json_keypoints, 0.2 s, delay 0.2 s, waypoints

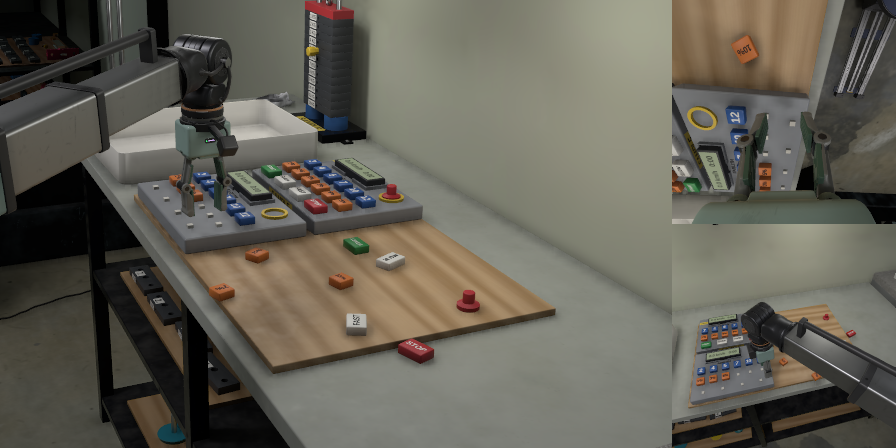R 665 477 87, 0 1 -100, -100 -9 0, 43. Base. Camera 169 -889 618, 44 82 -36, 89 -46 3
{"arm": {"points": [664.9, 476.6, 207.3, 696.1, 480.0, 87.3, 633.6, 474.7, 87.3]}, "base": [0.0, 0.0, 0.000]}

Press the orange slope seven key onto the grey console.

{"arm": {"points": [637.5, 364.3, 205.2, 668.5, 369.5, 85.3, 606.9, 358.4, 85.2]}, "base": [0.0, -0.2, 0.000]}
